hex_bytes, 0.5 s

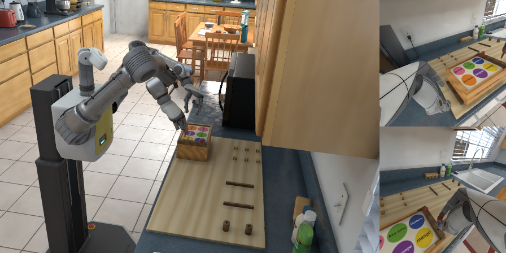R 18 735 1440, 39 91 18, 43 0 -90, 2, tips 16 38 134, 18 63 136, 7 48 68, -11 47 60. L 57 768 1711, -13 91 -39, -95 0 33, 24, tips 14 -23 134, 16 -79 136, 7 -47 80, -11 -43 72. Base. Camera 907, 3 45 89, 100 -6 0

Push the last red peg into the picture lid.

8017F37FA7ED7FB803FFF8008008008008008008008008008008008008067FD801800800800C44800800800800800800800800800800800800800800800
